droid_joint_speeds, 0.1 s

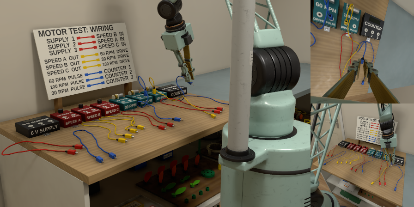R joints 19 27 123 -42 30 15, 599 -319 131, -1 -36 -93, 6 -93 36, 12. Torso joints 47. Camera -522 988 489, 69 -67 -27, -70 -71 -2

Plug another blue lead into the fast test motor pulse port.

[0.06, -0.11, 0.15, -0.39, -0.74, 0.45, 1.00, 0.000]
